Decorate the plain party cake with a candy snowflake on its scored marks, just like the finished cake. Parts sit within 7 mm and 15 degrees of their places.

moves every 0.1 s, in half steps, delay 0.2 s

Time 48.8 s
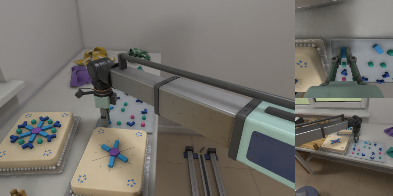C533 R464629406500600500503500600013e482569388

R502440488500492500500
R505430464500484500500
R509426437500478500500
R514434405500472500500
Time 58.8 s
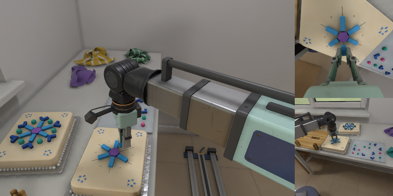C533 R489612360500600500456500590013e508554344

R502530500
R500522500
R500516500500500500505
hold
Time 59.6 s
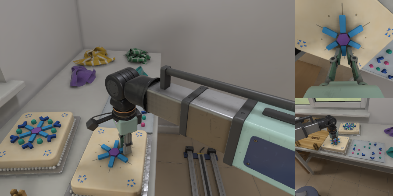C533 R489618360500600500456500590018e508559344

R500490500
R500480500
R501470504500502500500
R503462523500510500500
R506460548500520500506
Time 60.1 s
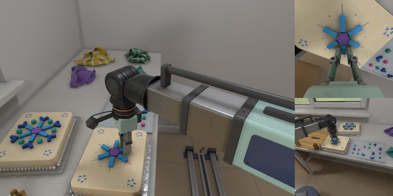C533 R489616360500600500456500590018e508558344

R511466582500532500500
R518476610500540500500
R521484627500546500500
R521490635500548500500
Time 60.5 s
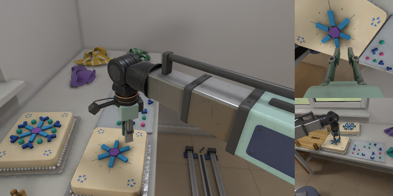C533 R490610369500600500467500594024e509553350

R522496637500548500500
R522498637500548498500
R522500637500548498500
R522500637500548498500
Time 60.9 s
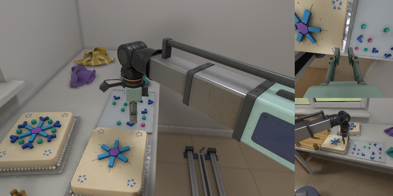C533 R494608390500600500493500600024e510551369

R522500637500548500500
R522502637502548500500
R522504637502548500500
R520506637502548500500
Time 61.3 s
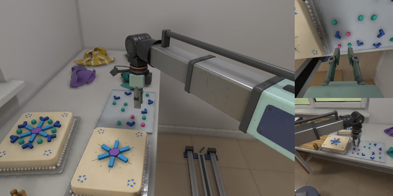C533 R498608412500600499520501598024e512551390

R520508637500548500500
R522514637500548500500
R521522635500548500500
R522530631500548500500
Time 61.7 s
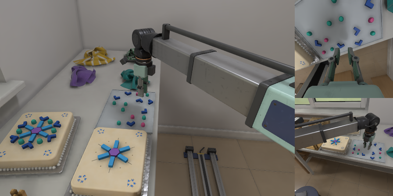C533 R501609434500600500546500589024e514552411

R518542618502546498500
R516552599502540498500
R510558568502530500500
R508554540500520500500
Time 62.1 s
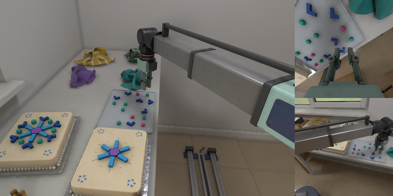C533 R504614455500600500567500574024e516555431

R503540517
R501526506
hold
hold
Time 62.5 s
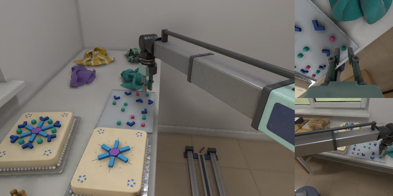C533 R506622462500600500575500566024e517563440

hold
hold
R500514500
R500528500
R500534500
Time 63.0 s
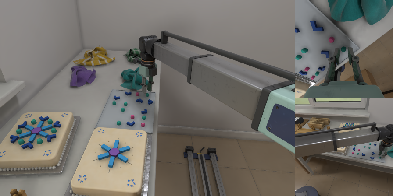C533 R506624462500600500575500566024e517565440

R500528500
R500518500
hold
hold
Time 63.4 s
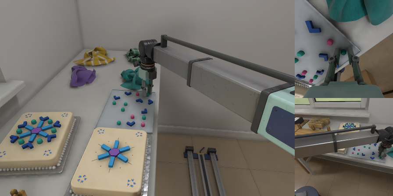C533 R506628462500600500575500566024e517568440

R500500500500502500491
hold
hold
hold
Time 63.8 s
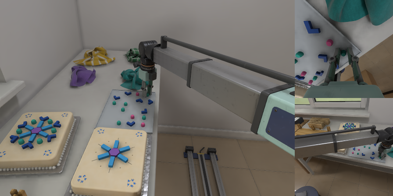C533 R506629462500600500576500565017e517569440

R500498500
R500488500
R500474500
R499458494500506500500
R497444485500514500500
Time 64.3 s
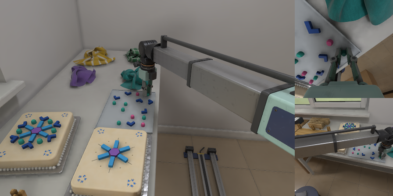C533 R506628462500600500576500565017e517569440

R492436461500526500500
R489434436500534500500
R484444409500542500500
R482454390500546500500
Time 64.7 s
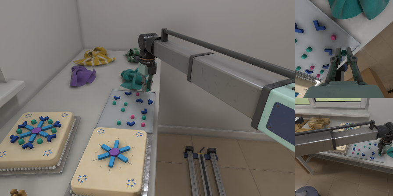C533 R505619459500600500581500558017e516562438

R480464379500550500500
R479474375500550500500
R479480373500550500500
R478486371500550500500
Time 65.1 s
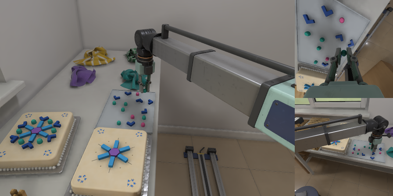C533 R502612441500600500594500535017e515555422

R478488371500550500500
R478492371500550500500
R480494371500550500500
R480496371498550502500
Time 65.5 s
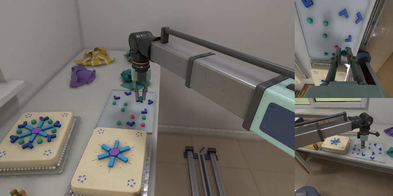C533 R498609421500600500600500508017e512552402

R478498371498550502500
R478498371498550502500
R478500371500550500500
R479502373500550500500
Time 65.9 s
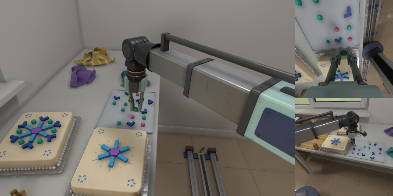C533 R495609400500600500598500480017e511551383

R480504379500546500500
R482506392500542500500
R485512415498532500500
R490516439498522500500
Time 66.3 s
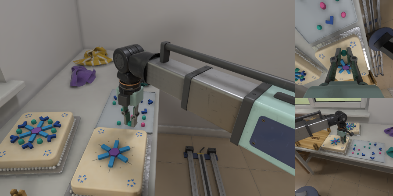C533 R491609379500600501589500455017e509552363

R495518464
R498514481
hold
hold
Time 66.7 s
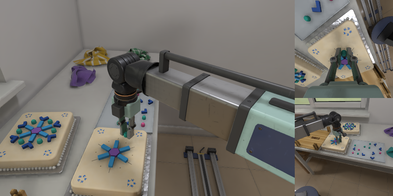C533 R489611370501600500583500444017e507553353

R500502500
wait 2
R498512500
R498522500
R498530498
